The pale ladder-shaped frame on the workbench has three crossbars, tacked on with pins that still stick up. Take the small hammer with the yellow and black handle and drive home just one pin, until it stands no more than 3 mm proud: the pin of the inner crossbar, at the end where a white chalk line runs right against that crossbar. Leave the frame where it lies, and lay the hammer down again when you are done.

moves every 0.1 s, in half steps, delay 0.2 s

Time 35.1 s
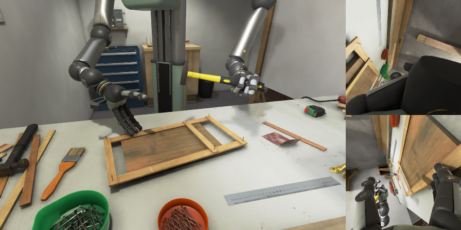C526 R469569386579540453465591520126t500425645i523574646m500574647r477574647e410513489 L558551385484512402526405484000t500510634i523539539m500518567r477538544e593477475

L533672514531486421500m500462456
L505536507509496484500m500462455
L480388499487508548500m500462456r500452474
L490388500491506526500m500462455r500457474e551424479
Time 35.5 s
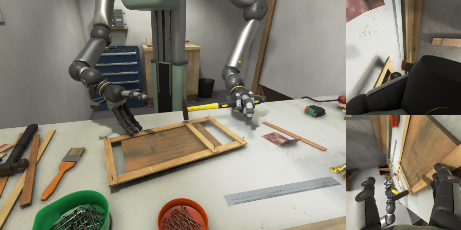C526 R469569386579541453465591520126t500425645i523574647m500574647r477574647e410513489 L563579387500530405487405470000t500510634i523539540m500518567r477538544e585488476

L506458505508498483500m500462456r500454474
L509496506510496476500r500451475
L502498503r500450474
Lm500462455
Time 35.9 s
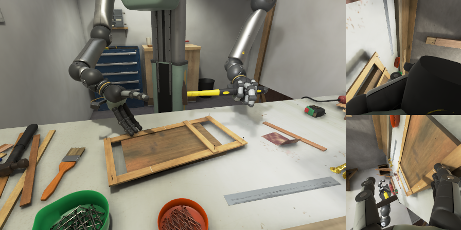C526 R469569386579540453465591520126t500425645i523574647m500574647r477574647e410514490 L562563387497528404493404473000t500510634i523539539m500518566r477538544e592478473

L498496504501500502500m500462456
Lm500462455
L499498503m500462456
Lm500462455
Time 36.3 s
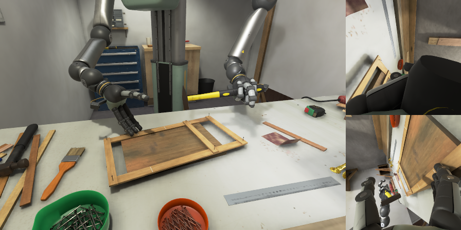C526 R469569386579540453465591520126t500425645i523574647m500574647r477574647e410514489 L562563387498528404490405472000t500510634i523539539m500518567r477538544e592478473

Lm500462456
Lm500462456
hold
hold
